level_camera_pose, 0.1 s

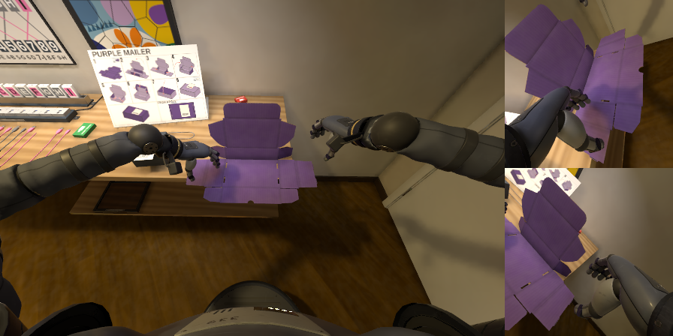R 204 403 402, -7 98 21, -29 -22 93, 65, tips 15 5 125, 21 85 125, 4 85 125, -12 86 122, -27 87 109. L -160 505 381, 0 100 0, -78 0 -62, 76, tips 15 -1 124, 21 -92 125, 4 -92 125, -12 -93 122, -28 -94 107. Base. Head 0 52. Camera 1363, 0 79 62, 100 0 0
R551601350493598521471478593065t500500500i500500500m500500500r500500500l500500500 L460626345500600500422500438076t500500500i500500500m500500500r500500500l500500500 B500500500 E500500

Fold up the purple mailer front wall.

R547605346489596525464473589057t500503500i500499500m500499500l500501500 L465627347500600501413501451076 E499500
